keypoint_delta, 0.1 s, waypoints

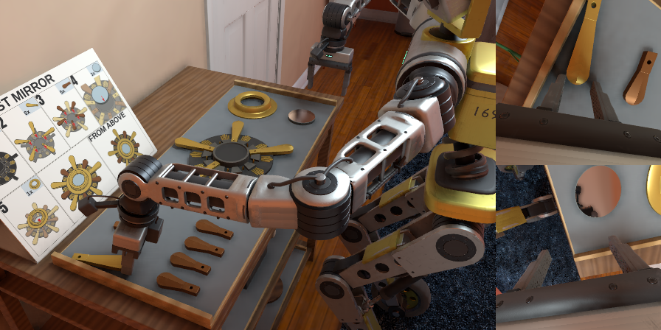R 233 582 1146, 0 100 0, -91 0 42, 90. L -218 649 560, -24 97 3, 12 0 99, 40. Base. Camera 1457, 0 60 80, 100 -1 0

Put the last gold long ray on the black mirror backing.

R500499500 L498500518492500493508500492 B500500500
